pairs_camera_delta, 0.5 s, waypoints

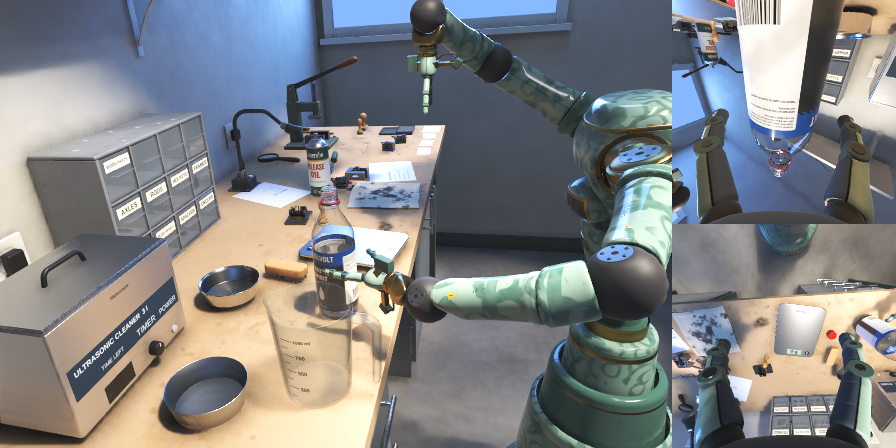R 188 -242 997, 8 91 41, -25 41 -87, 83, tips 0 -50 96, 0 49 97. L 24 65 836, -64 -27 72, -76 31 -57, 83, tips 0 50 96, 0 -49 97. Camera 519, -7 -91 -41

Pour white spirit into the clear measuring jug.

R: position x=+0 y=+0 z=+0 rotation rx=+0.0 ry=+0.0 rz=+0.1 | L: position x=-26 y=-10 z=+28
